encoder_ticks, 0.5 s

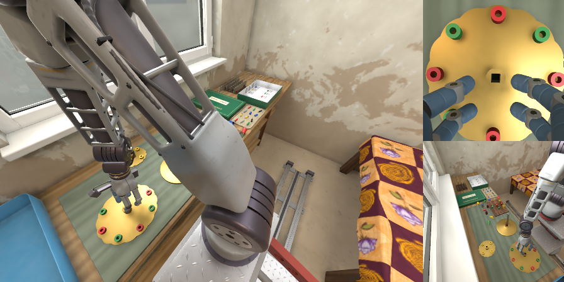R joints -12 31 136 56 18 -43, 643 145 73, 0 27 -96, 100 0 0, 40, tips 18 -28 147, 18 28 147, -18 28 147, -18 -28 146. Torso joints 430. Base. Head -53 45. Camera 252 125 623, 43 -56 -71, -80 -60 0
1912,2401,3591,2690,2255,1563,40,18,-28,147,18,28,147,-18,28,147,-18,-28,146,430,0,0,2048,1446,2561

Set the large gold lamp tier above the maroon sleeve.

1913,2452,3579,2814,2243,1428,38,18,-26,147,18,26,147,-18,26,147,-18,-27,146,430,0,0,2048,1446,2561
